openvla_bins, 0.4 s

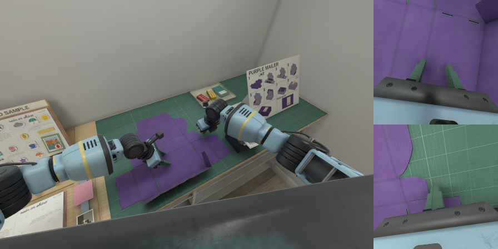R 91 34 784, -15 45 88, 86 -37 34, 0. L -99 158 684, 46 40 79, 46 66 -60, 49. Base. Camera 631, 0 -67 -74

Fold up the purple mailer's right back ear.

114 138 131 129 131 134 1 128 128 128 128 128 128 115 128 128 128
